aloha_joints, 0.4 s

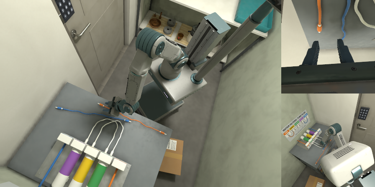R joints 1 37 22 123 82 -50 -34, 572 12 78, 51 -50 -70, 70 71 0, 37. Torso joints 523. Base. Camera 598 305 1004, -27 -26 -93, -85 52 10
[0.017, 0.643, 0.376, 2.141, 1.426, -0.877, -0.594, 0.34, 0.523, 0.000, 0.000, 0.000]

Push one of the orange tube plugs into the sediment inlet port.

[0.036, 0.674, 0.368, 2.087, 1.585, -0.897, -0.611, 0.34, 0.523, 0.000, 0.000, 0.000]
